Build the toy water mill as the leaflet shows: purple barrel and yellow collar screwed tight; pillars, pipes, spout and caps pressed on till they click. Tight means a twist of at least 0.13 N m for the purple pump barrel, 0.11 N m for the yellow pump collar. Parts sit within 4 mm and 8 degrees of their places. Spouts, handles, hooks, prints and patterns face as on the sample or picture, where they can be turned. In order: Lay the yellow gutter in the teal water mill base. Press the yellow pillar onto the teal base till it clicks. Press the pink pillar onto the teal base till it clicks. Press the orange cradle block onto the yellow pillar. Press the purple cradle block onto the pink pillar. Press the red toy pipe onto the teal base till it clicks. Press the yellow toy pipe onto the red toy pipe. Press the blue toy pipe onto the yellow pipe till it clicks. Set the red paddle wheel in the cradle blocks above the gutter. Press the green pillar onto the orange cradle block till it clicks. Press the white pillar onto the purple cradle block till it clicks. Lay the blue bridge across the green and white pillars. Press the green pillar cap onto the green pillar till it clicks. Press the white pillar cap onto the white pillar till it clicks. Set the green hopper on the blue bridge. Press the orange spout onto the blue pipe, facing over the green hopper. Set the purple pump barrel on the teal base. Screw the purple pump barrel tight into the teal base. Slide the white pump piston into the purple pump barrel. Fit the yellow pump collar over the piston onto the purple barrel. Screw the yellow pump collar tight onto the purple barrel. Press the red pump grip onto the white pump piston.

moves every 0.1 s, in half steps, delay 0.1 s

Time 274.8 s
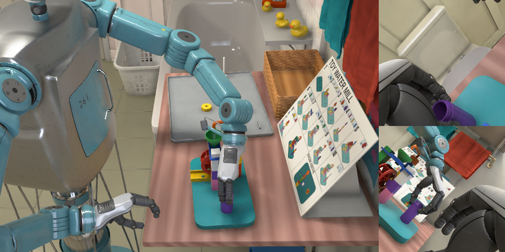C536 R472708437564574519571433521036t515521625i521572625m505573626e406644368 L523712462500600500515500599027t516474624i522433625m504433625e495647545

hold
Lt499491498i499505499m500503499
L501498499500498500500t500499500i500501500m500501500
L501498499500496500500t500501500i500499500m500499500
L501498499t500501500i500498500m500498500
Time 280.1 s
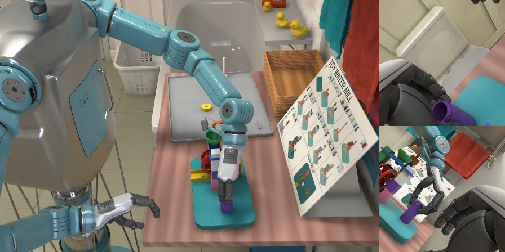C536 R472708437564574519571433521036t515521625i521572625m505573626e406644368 L523712461500600500515500599028t516476625i521433626m504433625e495647544

L501498499499494499500t500501500i500498500m500498500
L500500500500488500500t500502500i500497500m500497500
L501500501500468500500t500504500i500494500m500495500
L501500501501446499500
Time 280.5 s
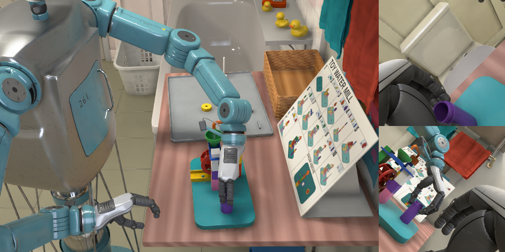C536 R472708437564574519571433521036t515521625i521572625m505573626e406644368 L523712461500600500508500600033t516478625i522430626m504430625e495647546

L499500499500434500500t499502500
L499500499499432501500
L499500499499432501500
L500500497500430500500
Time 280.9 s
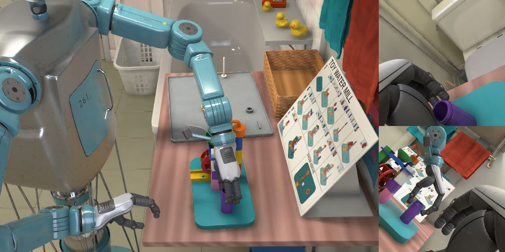C536 R472708437564574519571433521036t515521625i521572625m505573626e406644368 L523712461500600501462499593040t515481625i522426626m504426625e497642550

L501500499500418500500
L503500497500404500500
L503498497499398499500
L503498497499398499500
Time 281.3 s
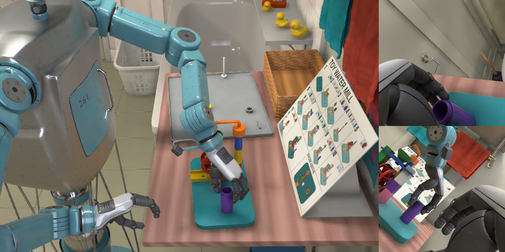C536 R472708437564574519571433521036t515521625i521572625m505573626e406644368 L523712461499600501416499554040t515481625i521426626m504426625e496646547

L503500500501398499500e469518418
L503502500501396499500
L503500500501396499500
L500500500500404500500
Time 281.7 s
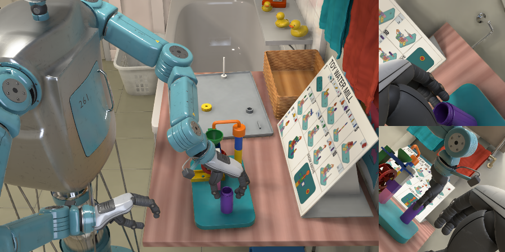C536 R472708437564574519571433521036t515521625i521572625m505573626e406644368 L524712461500600500402500483040t515481625i521426626m504426625e489651531

L496502501501440501500
L496502501501476501500
hold
L501500501
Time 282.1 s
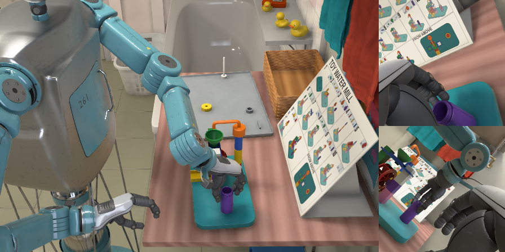C536 R472708437564574519571433521036t515521625i521572625m505573626e406644368 L524712461500600500414500448040t515481625i522426626m504426625e481651517

hold
Lt500493500i500506500m500505500
L500500500500502500500
Lt500493500i500506500m500505500
L500500500500502500500t500497500i500506500m500505500
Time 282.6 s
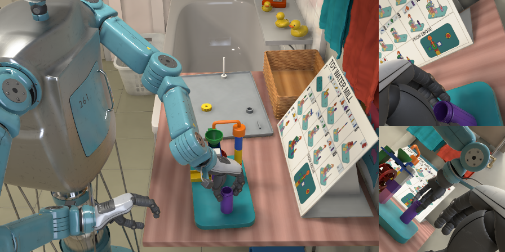C536 R472708437564574519571433521036t515521625i521572625m505573626e406644368 L524712461500600500414500449030t515476625i521431626m504431625e481651517

L501502501500510500500t500499500i500506500m500505500e509496510
L501504501500522500500t500494498i499503499m500501499e517498525
L500504500500550500500t501487497i499505498m501502499
L499504499500584500500t501481495i499508497m501503498
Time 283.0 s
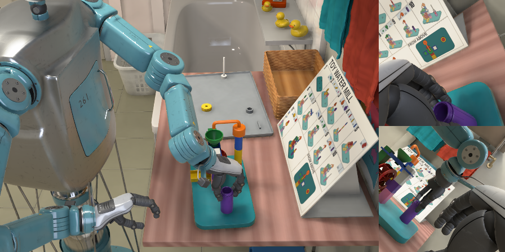C536 R472708437564574519571433521036t515521625i521572625m505573626e406644368 L524712461500600500408500460028t515476625i521434626m504433625e483651520

L499504501500608500500t501482495i500509497
L499504501500616500500
L500502503500618500500m500504499
L500504503500618503500
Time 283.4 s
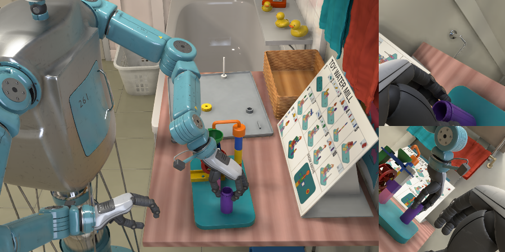C536 R472708437564574519571433521036t515521625i521572625m505573626e406644368 L523712461500600501406500534026t516474624i521434625m504432625e492651539

L501502501500608503500
L501502501499590501500
L501502501500578500500
L501502501500572500500
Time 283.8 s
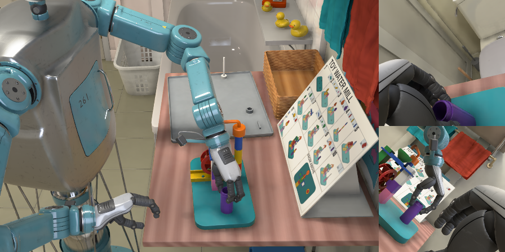C536 R472708437564574519571433521036t515521625i521572625m505573626e406644368 L523712461500600501452499588026t516474624i522433625m504432625e496646551

L503502500499570501500
L503502500499568501500
L503502500499568501500
L501502499500548500500
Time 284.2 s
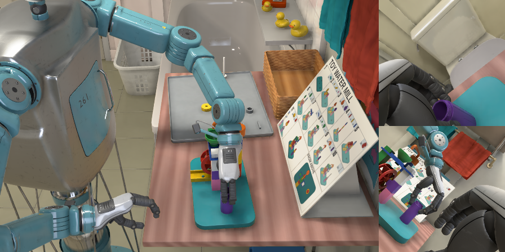C536 R472708437564574519571433521036t515521625i521572625m505573626e406644368 L523712462500600501507499600026t516474624i522433625m504432625e495647546

hold
L501502499500504500500
Lt499484496
hold
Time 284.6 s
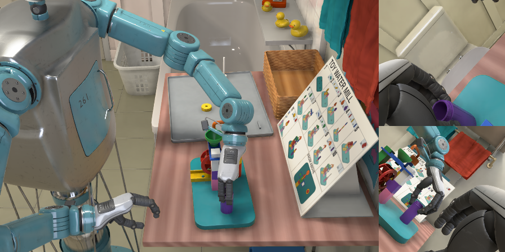C536 R472708437564574519571433521036t515521625i521572625m505573626e406644368 L523712462500600500516500599026t517474624i522433625m504432625e495648544

Lt499490498i499506499m500503499
L501500499t500498500i500501500m500501500
L501498499500498500500t500501500i500499500m500499500
Lt500501500i500498500m500498500
L501500499500496500500t500501500i500498500m500497500
L499500499500494500500t500502500i500497500m500497500
